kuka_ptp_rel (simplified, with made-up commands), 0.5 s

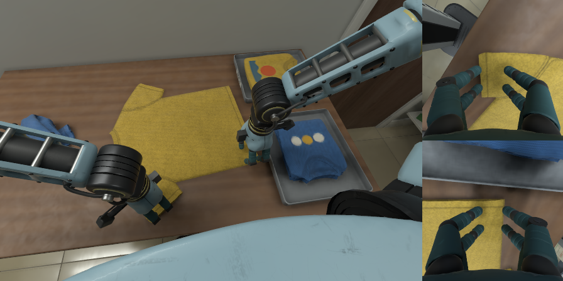R joints -52 137 32 135 -91 51 78, 330 -190 40, 0 0 -100, -100 0 0, 32, tips 19 -24 131, 19 24 131, -19 24 131, -19 -24 131. L joints 108 33 -125 142 -101 63 140, 255 100 40, 0 0 -100, 85 53 0, 36, tips 19 26 131, 19 -26 131, -19 -26 131, -19 26 131. Torso joints 678. Base. Head -14 60. Camera 117 -17 541, 48 -12 -87, -25 -97 0

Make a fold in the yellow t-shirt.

R: PTP_REL {A1 -2.39, A2 1.11, A3 -0.60, A4 -1.49, A5 -2.13, A6 -1.60, A7 0.93}
R: GRIP(32.0)
L: PTP_REL {A1 -2.19, A2 -0.98, A3 -1.46, A4 -1.16, A5 -3.13, A6 -0.72, A7 1.07}
